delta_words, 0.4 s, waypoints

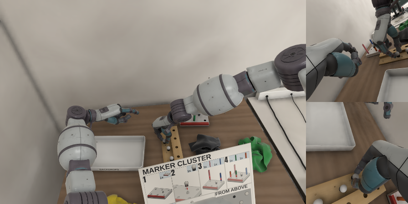R 0 890 709, 11 99 -9, -74 14 65, 4, tips 21 41 153, 24 74 154, 9 55 80. L -199 810 771, 42 87 26, -74 49 -46, 0, tips 44 -96 117, 40 -136 150, 8 -50 80. Base. Camera 931, -4 66 75, 100 6 0

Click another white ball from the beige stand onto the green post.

R right 8 up 33 away 5 close 4t501512497i502489497m500500500 L right 0t500500500i500500500m500500500 B500500500
